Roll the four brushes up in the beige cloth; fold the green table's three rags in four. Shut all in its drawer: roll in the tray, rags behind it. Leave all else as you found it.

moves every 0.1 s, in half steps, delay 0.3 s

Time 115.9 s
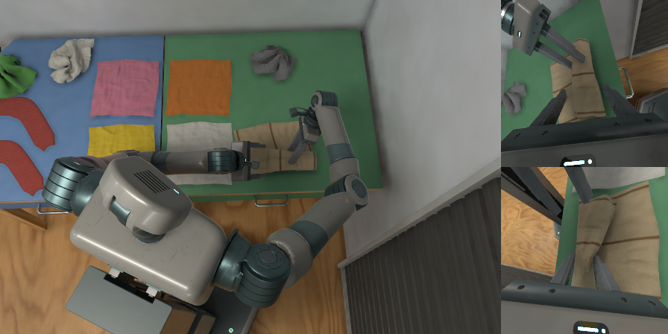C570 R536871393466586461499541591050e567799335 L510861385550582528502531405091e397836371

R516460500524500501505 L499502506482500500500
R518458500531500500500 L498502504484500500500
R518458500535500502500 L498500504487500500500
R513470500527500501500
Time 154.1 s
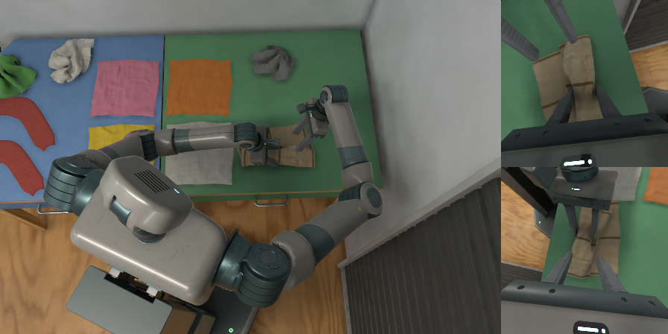C570 R540858402467593484490514599060e575796329 L522880396541591507496509400049e410827384

L499500496499500498497
hold
hold
hold
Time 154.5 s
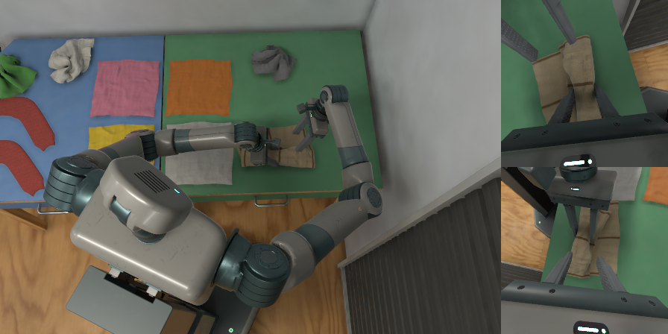C570 R540858402467593484490514599060e575796329 L522880395541591507496509400047e410827383

L497500497500500500495
hold
L497502497501500502504
hold
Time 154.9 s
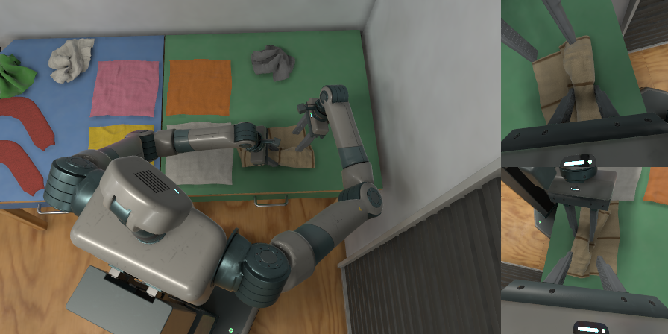C570 R540858402467593484490514599060e575796329 L522880395541591506496508400047e409827383

hold
hold
hold
hold
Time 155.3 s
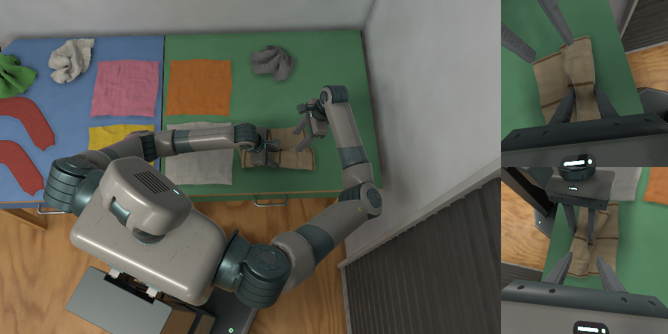C570 R540858402467593484490514599060e575796329 L522880394541591506496508400046e410827383

hold
hold
hold
R507492489504506499500 L496502498490500501500
